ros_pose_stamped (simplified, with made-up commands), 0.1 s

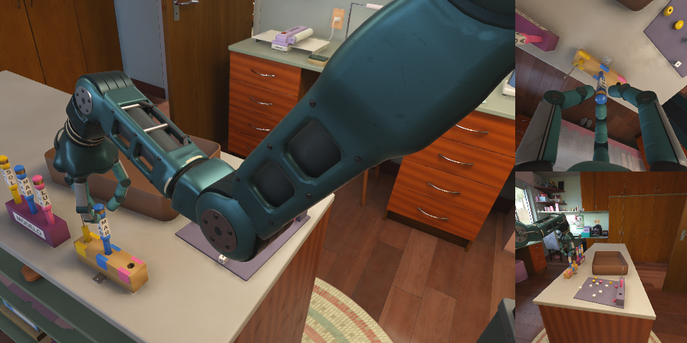R 551 -185 164, 0 0 -100, -98 20 0, 26, tips 0 -22 153, 19 11 152, -18 11 152. Base. Camera 158 244 614, 20 -80 -56, -96 -28 6
pose: {position: {x: 0.5509, y: -0.1854, z: 0.1644}, orientation: {x: -0.633, y: 0.775, z: 0.000, w: 0.001}}
gripper: {position: 0.0262}
thumb: {thumb_x: 0.0000, thumb_y: -0.0216, thumb_z: 0.1528}
index: {index_x: 0.0185, index_y: 0.0107, index_z: 0.1523}
middle: {middle_x: -0.0184, middle_y: 0.0106, middle_z: 0.1524}
base: {forward: 0.0000, left: 0.0000, turn_left: 0.000}

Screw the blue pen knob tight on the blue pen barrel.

pose: {position: {x: 0.5508, y: -0.1854, z: 0.1655}, orientation: {x: -0.633, y: 0.775, z: 0.000, w: 0.001}}
gripper: {position: 0.0261}
thumb: {thumb_x: 0.0000, thumb_y: -0.0206, thumb_z: 0.1528}
index: {index_x: 0.0190, index_y: 0.0104, index_z: 0.1521}
middle: {middle_x: -0.0180, middle_y: 0.0101, middle_z: 0.1524}
